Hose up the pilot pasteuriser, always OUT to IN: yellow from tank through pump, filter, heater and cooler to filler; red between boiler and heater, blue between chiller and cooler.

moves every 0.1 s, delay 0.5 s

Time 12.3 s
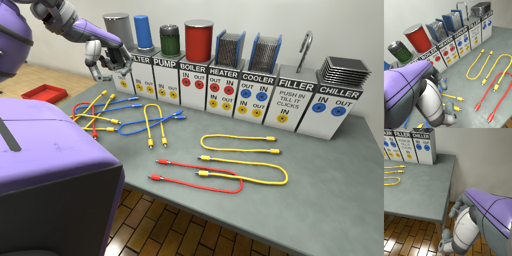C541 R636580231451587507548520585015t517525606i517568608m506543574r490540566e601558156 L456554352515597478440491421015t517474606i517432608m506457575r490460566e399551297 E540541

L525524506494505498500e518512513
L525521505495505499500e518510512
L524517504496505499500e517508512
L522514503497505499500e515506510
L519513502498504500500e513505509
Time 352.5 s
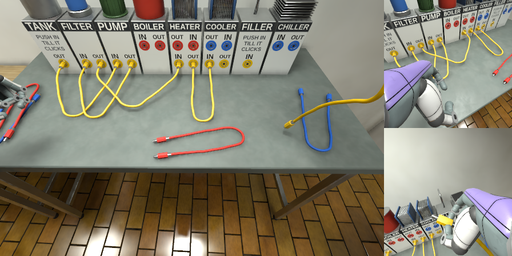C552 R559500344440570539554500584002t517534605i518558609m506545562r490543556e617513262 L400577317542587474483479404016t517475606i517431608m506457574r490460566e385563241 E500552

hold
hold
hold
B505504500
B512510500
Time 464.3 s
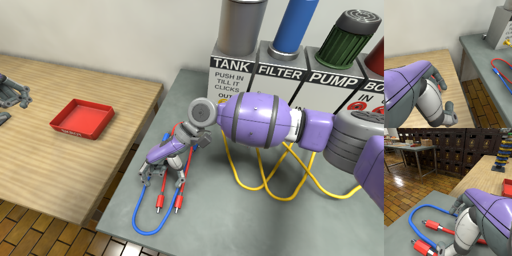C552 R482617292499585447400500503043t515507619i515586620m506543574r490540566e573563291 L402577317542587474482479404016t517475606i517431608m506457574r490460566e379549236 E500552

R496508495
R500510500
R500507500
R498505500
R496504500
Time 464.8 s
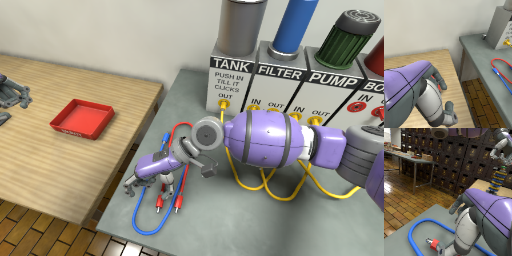C552 R473614283475589463404473500043t515507619i515586620m506543574r490540566e579569285 L402577318542587474482479404016t517475606i517431608m506457574r490460566e379549236 E500552

R493503501
R492503501
R491502501t499501500
R492501501
R496499501t498501500
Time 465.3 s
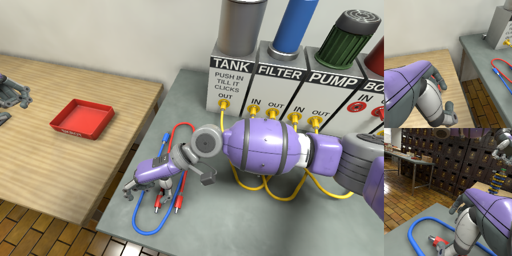C552 R472618283474589462404472500043t515507619i515586620m506543574r490540566e578571284 L402577318542587474482479404016t517475606i517431608m506457574r490460566e379549236 E500552

R501496500t497500500
hold
Rt499500500
R501500500t501500500
hold
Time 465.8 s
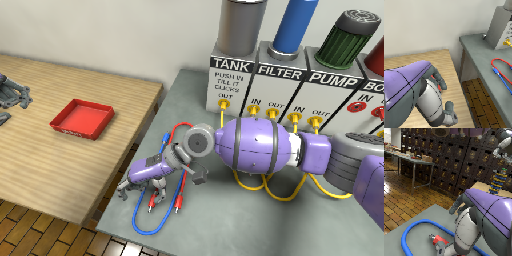C552 R469618283475589462404473500042t516508618i515586620m506543574r490540566e574571285 L402577318542587474482479404016t517475606i517431608m506457574r490460566e379549236 E500552

R498498500t501502497i500497496
R489492502t501508489i501492488
R482487504t501512489i501489489
R490491507498501496500t501511492i501490493
R505499509495501493500t501509497i501491498
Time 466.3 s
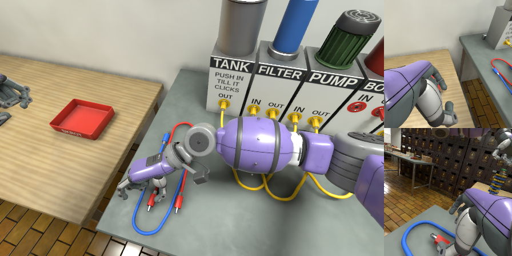C552 R469617283474589463404472500042t515507618i515586620m506543574r490540566e575571285 L402577318542587474482479404016t517475606i517431608m506457574r490460566e379549236 E500552

R513504510494501491500t500502499i500497499e500490506
R514505511494502491500t501510497i502490496m500500498r500500498e500490506
R513505511494502491500t501500500i500498500m500500501r500500501
R514506510493502491500t501500500m500500501r500500501
R514505510494501491500t500502500i500497500m500500501r500500501
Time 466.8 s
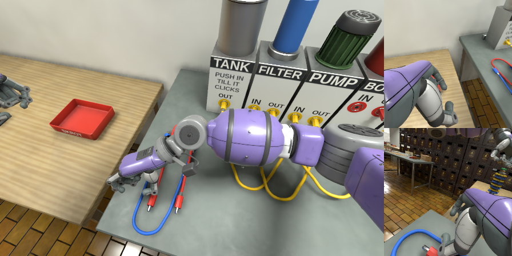C552 R466614286479589460403478502021t516522607i517572608m506543574r490540566e571568289 L402577318542587474482479404016t517475606i517431608m506457574r490460566e379549236 E500552

R512504509495501492500t501513496i502487495m500500497r500500497
R507502506496501494500t500500501i500502501m500501500r500499500
R503501502m500500501r500500501
hold
hold
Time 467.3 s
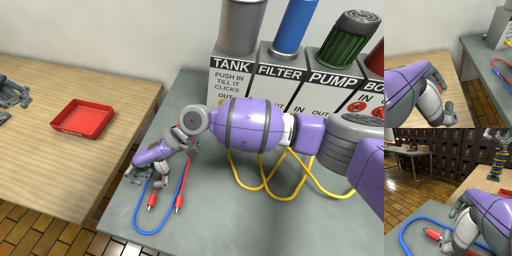C552 R474616291492586450400495507014t517526606i517567607m506543574r490540566e570565291 L402577318542587474482479404016t517475606i517431608m506457574r490460566e379549236 E500552

Rt500499500
hold
R499502496504501501500t500502499i500498499
R499506489509503503500t501507498i501494498m500500498r500500498
R499508484513504505500t500502499i500498499m500501500r500500499
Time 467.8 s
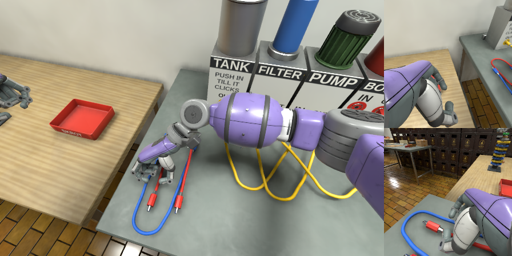C552 R476617292496585447400500508015t517526607i517568608m506543574r490540566e570564292 L402577318542587474482479404016t517475606i517431608m506457574r490460566e379549236 E500552

R498508481514504506500t501506498i501494498m500500498r500500498
R498509485511503505500t500499500i500499500m500500501r500500501e511501495
R499512492t500503499i500495499m500500498r500500499
R504512498501499501500t499496502i499503502m500500502r500500501
R511509498500496500500i499504502r500500501
R513505498499495498500m500500502
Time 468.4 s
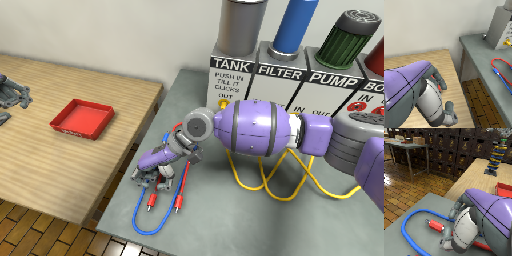C552 R475620288490591460401494511010t518530605i518565606m506544573r490540565e576564289 L402577318542587474482479404016t517475606i517431608m506457574r490460566e379549236 E500552

R506503499498497496500
R501504500497499494500
R498504500496500493500
R498504500497500494500t500499500
Rt500499500
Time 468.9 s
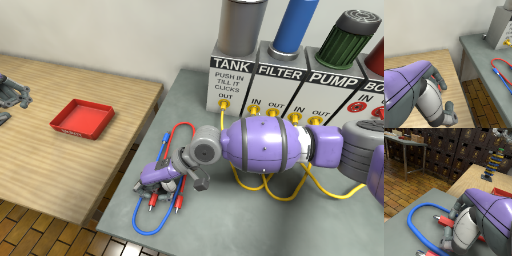C552 R478625285487593466401490509010t517529606i517565608m506543574r490540566e579565287 L402577318542587474482479404016t517475606i517431608m506457574r490460566e379549236 E500552

hold
hold
Rt500501500
Rt500505500i500496500
hold
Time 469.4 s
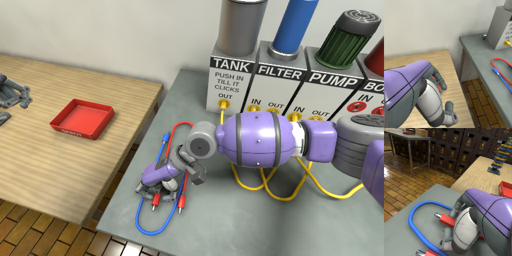C552 R478626285496592462400499508012t517528606i517566607m506543573r490540566e575564290 L402577318541587474482479404016t517475606i517431608m506457574r490460566e379549236 E500552

Rt500504500i500496500
Rt500502500i500495500
hold
Rt500499500i501495500
Rt501503498i501494497
Rt502515492i503485491m500500498r500500498
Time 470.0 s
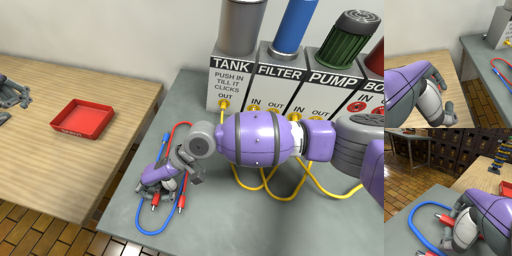C552 R478625285496592462400499508007t517532606i518564608m506543574r490540566e575564290 L402577318542587474482479404016t517475606i517431608m506457574r490460566e379549236 E500552

Rt503525485i505478484m500500497r500500497
Rt503526484i505477484m500500497r500500497
Rm500500497r500500497
Rm500500497r500500497
Rm500500497r500500497
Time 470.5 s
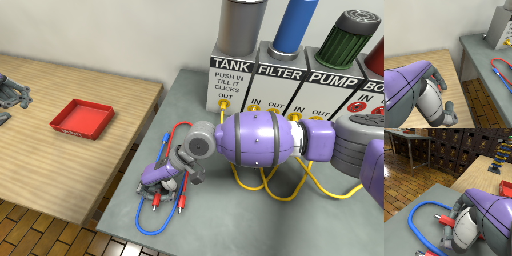C552 R478626284497592462400500508004t518533606i518560607m506543573r490540566e575564290 L402577318542587474482479404016t517475606i517431608m506457574r490460566e379549236 E500552

Rm500500497r500501497
hold
R500497500t504524484m500500497r500501497
R500490500
R500479501
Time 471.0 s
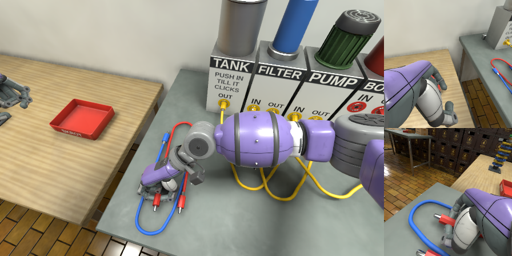C552 R478626284497592462400500508001t518535605i519559607m507543568r490540561e575564290 L402577318542587474482479404016t517475606i517431608m506457574r490460566e379549236 E500552

R500470500i505476483m500501499r500501499
R500459500499501500500e505478508
R500448501498501500500e506472510
R501441503496503501500e508471508
R502441504495506501500e509473506
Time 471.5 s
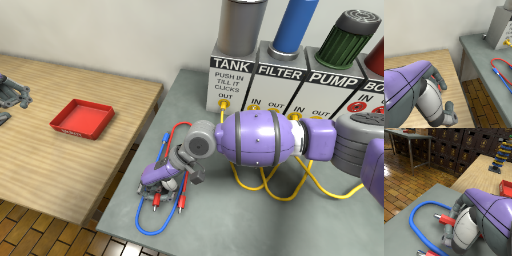C552 R479623284497592462400500508001t518535605i519560607m507543564r490542557e576562290 L402577317542587474482479404016t517475606i517431608m506457574r490460566e379549236 E500552

R502442505493508501500e509474504
R503443506492509501500e509475502
R503443507491510502500e510476500
R504442508491511502500e510476499
R504443509492512502500e510475498
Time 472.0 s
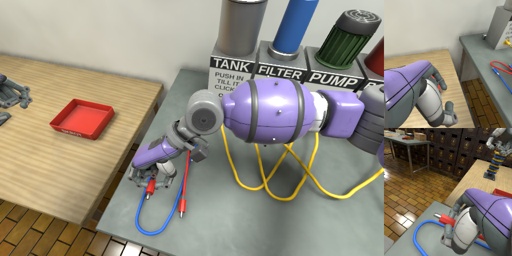C552 R479597285495591458401500512002t518535605i519560607m507544563r490543556e580548294 L402577318542587474482479404016t517475606i517431608m506457574r490460566e379549236 E500552

R504442509492513503500e510474497
R504442509493513503500e511473496
R504441509494513503500e509472496
R504442509495513503500e507471495
R505442510496514502500
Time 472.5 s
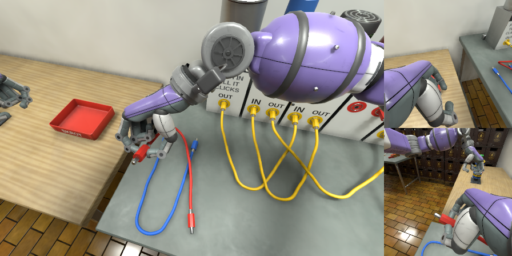C552 R480566288483584448405500530002t518535605i519560607m507544563r490543556e585535294 L402577318542587474482479404016t517475606i517431608m506457574r490460566e379549236 E500552

R505441510497515502500
R504442510497515503500
R504447509497513503500e501470492
R504453508498512502500
R503464506498510501500
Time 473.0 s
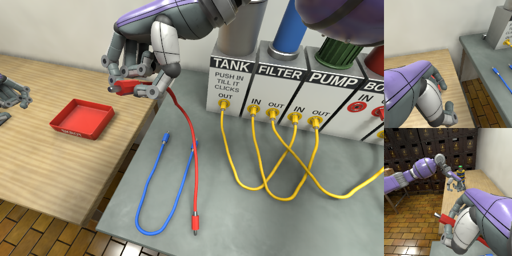C552 R482534293466576445415500553002t518535605i519560607m507544563r490543556e590519292 L402577317542587474482479404016t517475606i517431608m506457574r490460566e379549236 E500552

R502473504499507501500
R501484503499504501500
R500494501
hold
R500500500501500500500
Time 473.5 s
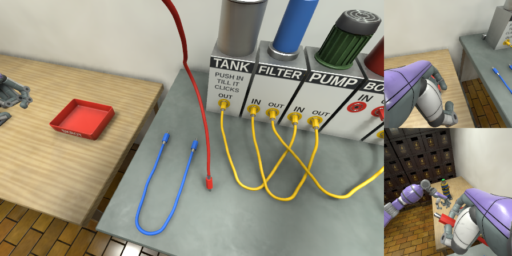C552 R483506298450572452431500572002t518535605i519560607m507544563r490543556e590505288 L402577318542587474482479404016t517475606i517431608m506457574r490460566e379549236 E500552

hold
hold
hold
hold
hold
